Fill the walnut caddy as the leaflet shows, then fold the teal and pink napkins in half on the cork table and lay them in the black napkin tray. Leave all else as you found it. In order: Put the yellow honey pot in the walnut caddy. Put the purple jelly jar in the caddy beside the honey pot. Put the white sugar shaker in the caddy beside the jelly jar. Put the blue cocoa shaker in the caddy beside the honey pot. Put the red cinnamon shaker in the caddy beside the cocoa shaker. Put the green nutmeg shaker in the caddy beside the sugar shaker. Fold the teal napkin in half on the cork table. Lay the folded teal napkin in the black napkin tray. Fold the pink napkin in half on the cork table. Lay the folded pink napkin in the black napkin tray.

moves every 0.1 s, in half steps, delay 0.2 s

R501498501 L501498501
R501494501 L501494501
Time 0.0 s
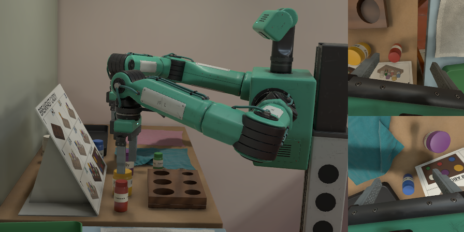C511 R458603709500600500484500401110e502559791 L474604596500600500483500401110e552568549

R503488503e500490497 L503486503e497488500
R504476501e499480499 L504476501e499476501
R504464501e499468499 L504464501e499464501
R501456501e499460496 L501456501e497456500
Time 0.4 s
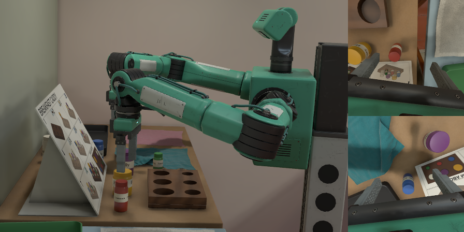C511 R458600709500600500484500401110e502556791 L474602596501600500483500401110e552566549

R501450501e499456496 L501448501e496452501
R501442501e499450496 L501440501e496448501
R503444503e500450497 L503444503e496448501
R503448503e500454497 L503448503e496450501
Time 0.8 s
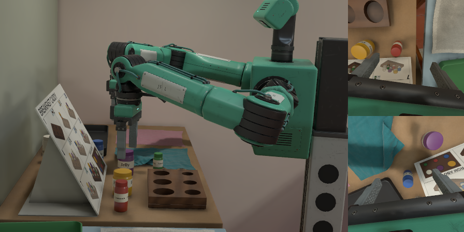C511 R458590708500600500484500401110e502546791 L474591596501600500483500401110e551556549

R504456501e499460496 L501454501e497454500
R503458500e499460496 L503456500e497456500
R501456501e499458496 L503456500e499454501
R501454501e499458496 L503454503e497454500
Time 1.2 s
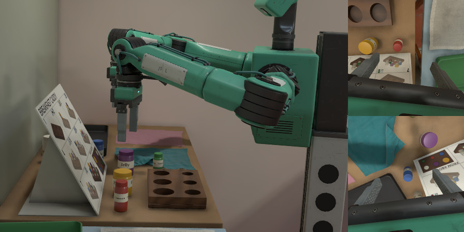C511 R458580708500600500484500401110e502537791 L474581596501600500483500401110e551547549

R503454503e500458497 L503452503e496454501
R503458503e500462497 L503458503e497456500
R503460503e499464496 L501460501e497460500
R503460500e499464496 L503460500e497460500
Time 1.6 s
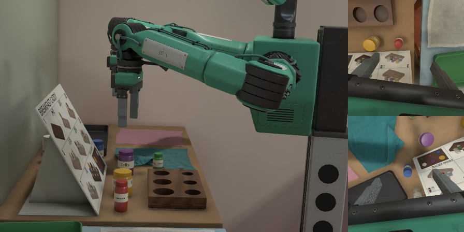C511 R458571709500600500484500401110e502527791 L474572596501600500483500401110e551537549

R503456500e499460496 L503456500e497456500
R504454501e499458496 L503452503e496452501
R503454503e500458497 L503454503e496454501
R503458503e500462497 L503458503e497458500
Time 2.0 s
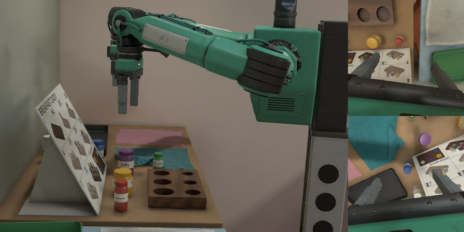C511 R458563708500600500484500401110e502521791 L474564596501600500483500401110e551531549

R503460503e499464496 L504460501e497460500
R503462503e499464496 L501460501e497458500
R501464501e499464496 L501464501e497458500
R501474501e497470497 L503472503e499462501
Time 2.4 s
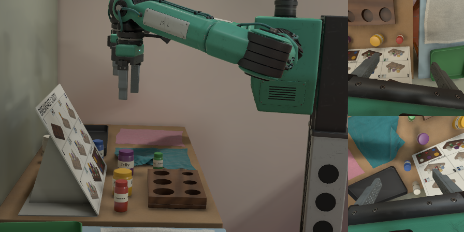C511 R458554709500600500484500401110e502512791 L474556596501600500483500401110e551522549

R504486501 L504484501
hold
hold
hold
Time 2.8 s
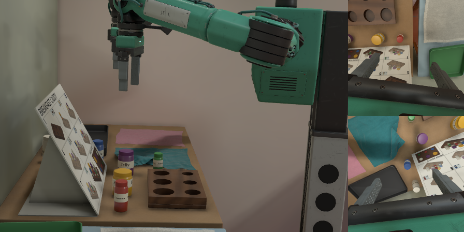C511 R458550709500600500484500401110e501506791 L474552596501600500483500401110e552516549

hold
R503496503
L503496503 B500501503
B499503512
B499505526
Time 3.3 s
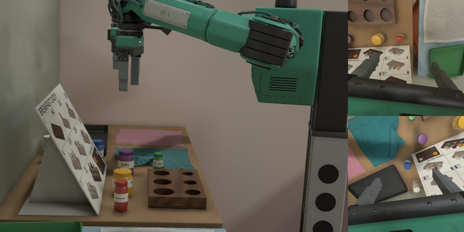C511 R458550708500600500484500401110e501506791 L474551596501600500483500401110e552516549

B498508540
B497511552
B496513560
B496514568
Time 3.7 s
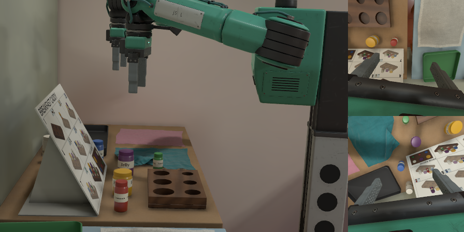C511 R458550696500600500491500400110e496506781 L481551585501600500490500400110e563516543

B496514573
B495515577
B495515575
B495515572
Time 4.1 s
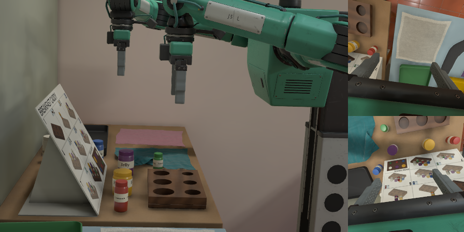C511 R464550656500600500513500401110e481506744 L512552553501600500513500401110e606516530

B496514566
B497512559
B498510548
B498507535
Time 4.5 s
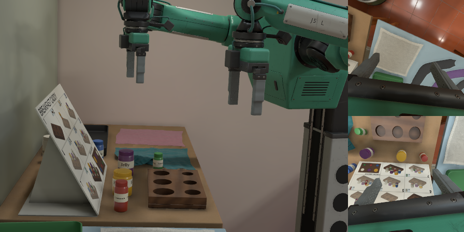C511 R479550622500600500534500406110e477506712 L547551531500600500533500406110e642516528

B498504522
hold
hold
hold
